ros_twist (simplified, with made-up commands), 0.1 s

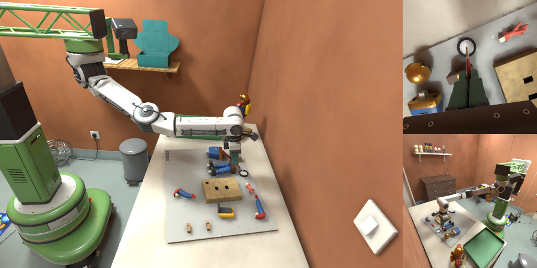R 972 -246 88, 18 -2 -98, -13 -99 0, 8. Base. Camera 703 -982 699, 12 84 -53, 99 -10 6

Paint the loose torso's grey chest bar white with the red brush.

twist: {linear: {x: 0.003, y: -0.004, z: -0.022}, angular: {x: 0.00, y: 0.00, z: 0.00}}
gripper: {position: 0.000}
cmd_vel: {linear: {x: 0.000, y: 0.000}, angular: {z: 0.00}}
